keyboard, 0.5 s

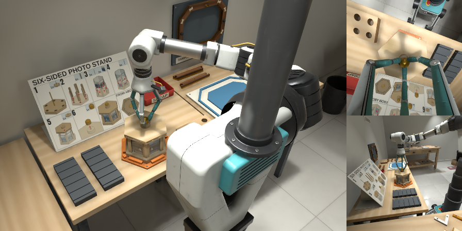R -87 779 901, 0 100 0, -91 0 -42, 21, tips 0 -17 198, 16 7 199, -13 9 199. Camera 937, 2 64 77, 100 -3 0

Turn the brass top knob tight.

> x3 index -2 2 -1 middle -1 -2 0
